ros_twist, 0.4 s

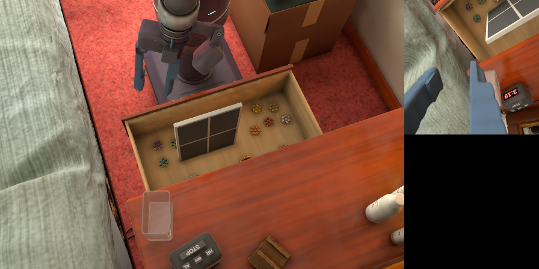R 545 -248 455, 14 -24 -96, 45 88 -16, 50. Camera 1045 -329 1364, -36 13 -92, 33 94 0

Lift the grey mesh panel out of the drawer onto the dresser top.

twist: {linear: {x: 0.030, y: 0.121, z: -0.068}, angular: {x: -0.27, y: -0.26, z: -0.58}}
gripper: {position: 0.050}
